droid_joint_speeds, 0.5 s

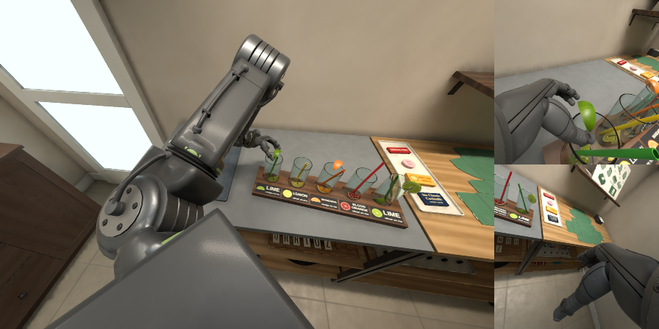R joints 35 121 -28 129 100 -48 28, 388 -390 1210, 0 0 -100, 100 0 0, 81, tips 13 -10 103, 18 89 104, 3 90 105, -11 90 102, -24 88 86. L joints 113 17 147 101 -62 -68 -87, 515 368 999, 26 -70 -66, -91 -41 8, 60, tips 13 -2 105, 20 -77 106, 5 -73 105, -8 -34 52, -18 -34 47. Torso joints 817. Base. Head 50 48. Camera 104 60 1485, 43 51 -74, 76 -64 0

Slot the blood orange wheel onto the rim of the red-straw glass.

[0.00, 0.00, 0.00, 0.00, 0.00, 0.00, 0.00, 0.00, 0.000, 0.000, 0.000, 0.000, 0.000, 0.000, 0.000, 0.000, 0.000, 0.000, 0.000, 0.000, 0.000, 0.000, 0.000, 0.06, 0.01, -0.06, 0.02, -0.06, -0.02, 0.04, 0.26, 0.000, -0.007, 0.000, 0.000, 0.002, 0.000, 0.000, 0.005, 0.000, 0.000, 0.000, 0.005, 0.000, 0.001, 0.003, 0.000, 0.000, 0.000, 0.000, 0.00, 0.00]
